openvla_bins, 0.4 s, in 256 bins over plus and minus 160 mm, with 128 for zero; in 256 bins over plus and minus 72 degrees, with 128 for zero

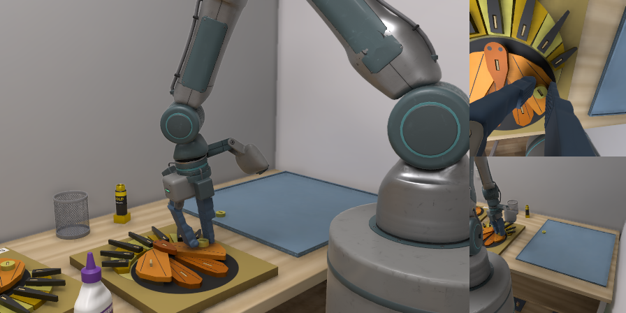R -59 163 1086, 16 93 33, 83 -30 46, 23. Base. Camera 472, 0 -97 -24

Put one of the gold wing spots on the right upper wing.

128 129 128 128 128 128 49 128 128 128
